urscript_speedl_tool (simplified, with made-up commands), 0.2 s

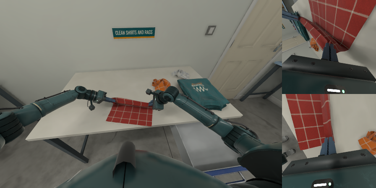R 64 478 416, -38 83 42, 10 -41 91, 2. L -197 493 456, 75 61 24, -66 71 25, 2. Base. Head -7 43. Camera 1380, 0 68 73, 100 0 0

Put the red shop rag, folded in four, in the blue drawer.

right: speedl(in_tool([-0.003, -0.093, -0.005, -0.34, -0.07, -0.14]), a=5)
right: rq_move(255)
left: speedl(in_tool([0.077, 0.008, -0.009, -0.02, 0.22, -0.19]), a=5)
left: rq_move(255)
set_base([0.000, 0.000, 0.00])
set_head([0.00, 0.00])
